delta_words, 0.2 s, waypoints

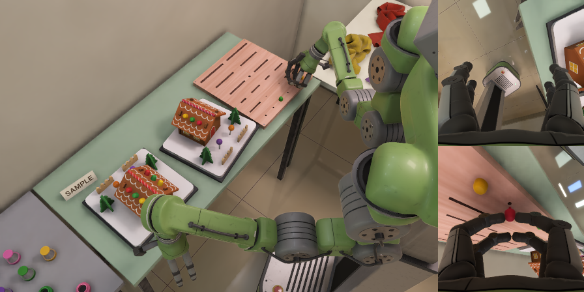R 287 1072 1043, -47 88 -4, 9 0 -100, 12, tips 18 -15 130, 18 13 130, -18 9 128, -18 -8 128. L -112 964 316, 0 100 0, -43 0 90, 126, tips 18 74 147, 18 -74 147, -18 -74 147, -18 74 147. Base. Camera 1100, 0 83 56, 100 0 0

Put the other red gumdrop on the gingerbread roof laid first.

R left 14 up 14 near 6 tipnear 1 cw 1 tipleft 1 close 12t500503499i500496498m500500500r500500500 L right 0 B500500500
